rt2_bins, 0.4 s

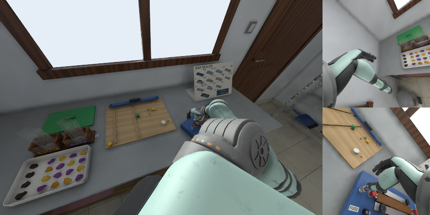R 152 -505 936, 0 5 -100, 91 -41 -2, 34, tips 13 16 104, 20 63 106, 5 62 105. L 384 328 1345, 0 0 -100, -100 0 0, 81, tips 13 10 103, 18 -89 104, 3 -90 105. Base. Head -52 44. Camera 67 -64 1450, 41 -57 -72, -79 -62 4

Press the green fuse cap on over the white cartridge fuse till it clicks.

0 195 151 131 125 129 136 150 128 128 128 128 128 128 128 128 128 129 128 128 128 128 128 0 128 128 128 128 128 128 128 128 128 128 128 128 128 128
